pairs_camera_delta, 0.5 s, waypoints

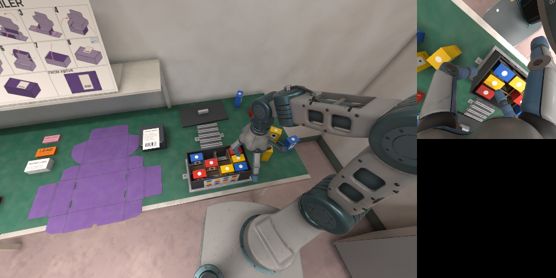R 164 57 691, -2 57 82, -100 4 -5, 59, tips 0 -39 157, 114 0 146, 0 39 157, -115 0 146. Base. Head 6 56. Camera 742, 0 -56 -83

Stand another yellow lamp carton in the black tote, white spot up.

position x=+106 y=-39 z=+47 rotation rx=+0.0 ry=+6.7 rz=+7.9 grip=+1 thumb thumb_x=+0 thumb_y=+0 thumb_z=+0 index index_x=+10 index_y=+0 index_z=-8 middle middle_x=+0 middle_y=+0 middle_z=+0 ring ring_x=-8 ring_y=+0 ring_z=-8 | base forward=+0 left=+0 turn_left=+0.0
